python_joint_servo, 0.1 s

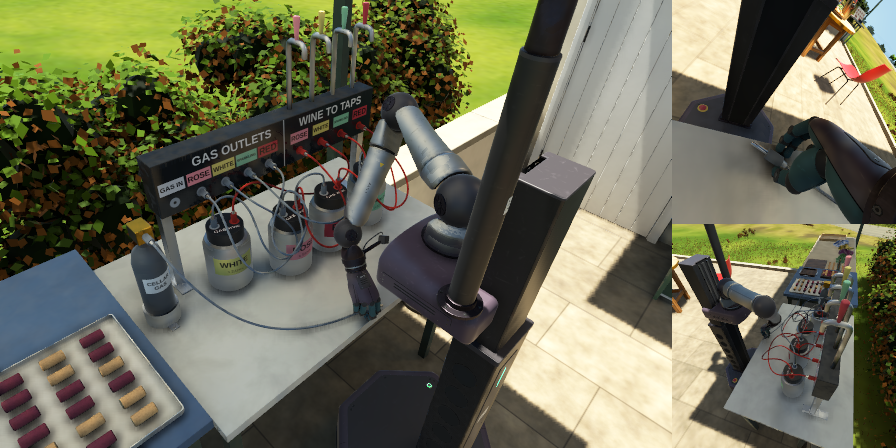R joints 27 82 36 122 115 -37 81, 220 72 16, 7 -7 -100, -95 31 -9, 20, tips 15 29 124, 24 65 125, 6 64 125, -10 40 66, -22 39 60. Torso joints 771. Base. Camera -287 766 993, 53 -57 -62, -70 -71 5
arm.servo_j([0.475, 1.430, 0.632, 2.121, 2.001, -0.653, 1.407])
arm.gripper.move(0.020)
arm.move_thumb(0.015, 0.029, 0.124)
arm.move_index(0.024, 0.065, 0.125)
arm.move_middle(0.006, 0.064, 0.125)
arm.move_ring(-0.010, 0.040, 0.066)
arm.move_little(-0.022, 0.039, 0.060)
torso.move(0.771)
base.move(0.000, 0.000, 0.000)

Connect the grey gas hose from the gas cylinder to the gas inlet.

arm.servo_j([0.471, 1.431, 0.628, 2.117, 1.997, -0.650, 1.412])
arm.gripper.move(0.012)
arm.move_thumb(0.015, 0.034, 0.124)
arm.move_index(0.024, 0.061, 0.125)
arm.move_middle(0.006, 0.060, 0.125)
arm.move_little(-0.021, 0.039, 0.060)
